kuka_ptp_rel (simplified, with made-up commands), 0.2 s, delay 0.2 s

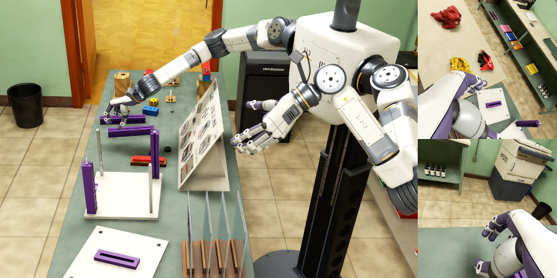R joints 18 66 -38 73 27 -37 93, 549 -620 121, 32 10 -94, 50 -86 8, 40, tips 15 19 124, 23 74 125, 6 75 125, -10 40 66, -22 39 60. L joints 58 52 -27 128 63 -90 124, 530 174 546, 37 -79 -49, -72 -57 39, 96, tips 15 12 123, 21 -106 124, 4 -106 125, -13 -107 122, -28 -104 102. Torso joints 860. Base. Camera 1145 944 1134, -47 -70 -54, -85 53 5

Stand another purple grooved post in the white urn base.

R: PTP_REL {A1 1.42, A2 -3.13, A3 0.54, A4 -4.78, A5 -3.07, A6 -4.81, A7 9.08}
R: GRIP(39.8)
L: PTP_REL {A1 -0.20, A2 0.05, A3 -0.02, A4 0.04, A5 -0.11, A6 0.16, A7 -0.01}
SET_torso({t1 1.1})
